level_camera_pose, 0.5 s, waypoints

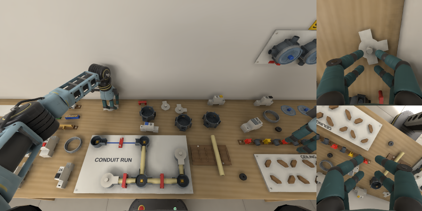R 442 405 172, -1 100 0, -87 -1 -49, 22, tips 18 -19 131, 19 19 131, -19 19 131, -19 -19 131. L -252 593 466, 0 100 0, 8 0 100, 22, tips 19 19 131, 19 -19 131, -19 -19 131, -19 18 131. Base. Head 0 52. Camera 1477, 0 79 61, 100 0 0
R610601293499600500413499451022t500500500i500500500m500500500r500500500 L437648367500600500508500600022t500500500i500500500m500500500r500500500 B500500500 E500500

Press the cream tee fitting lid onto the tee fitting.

R610601293499600500413499451021 L437651367500600500508500600020t500497500i500502500m500503500r500498500
